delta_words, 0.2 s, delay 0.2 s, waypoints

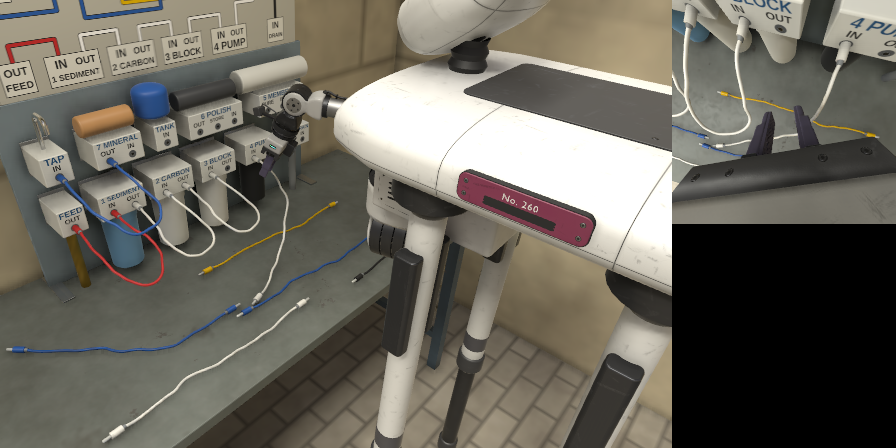R -167 627 1211, -39 91 12, 27 -1 96, 28. Base. Camera 855, 2 55 83, 100 -3 0

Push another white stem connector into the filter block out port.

R right 6 down 42 near 107 ccw 35 B500500500
